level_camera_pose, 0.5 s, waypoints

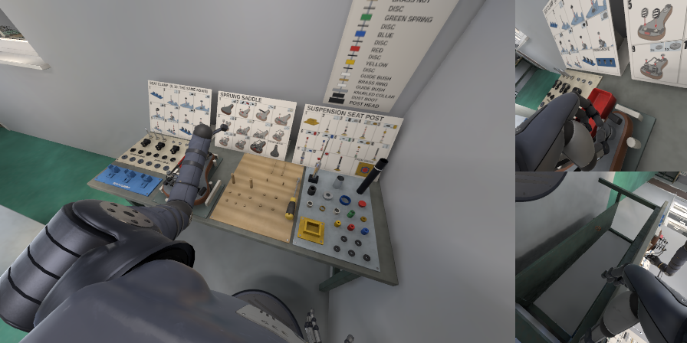R 233 747 -12, 52 30 80, -86 22 47, 96, tips 15 -12 123, 21 106 124, 4 106 125, -13 107 122, -28 104 102. L -261 589 629, 0 100 1, 63 0 -78, 0, tips 16 -36 106, 18 -57 109, 6 -44 65, -10 -42 58, -21 -41 53. Head 32 49. Camera 1449, 0 75 66, 100 0 0
R558687247552530580414522547096t500500500i500500500m500500500r500500500l500500500 L435647407500600501563500422000t500500500i500500500m500500500r500500500l500500500 E500500

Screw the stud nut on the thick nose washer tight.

L434648407500600500563500423000t505481487i504519486
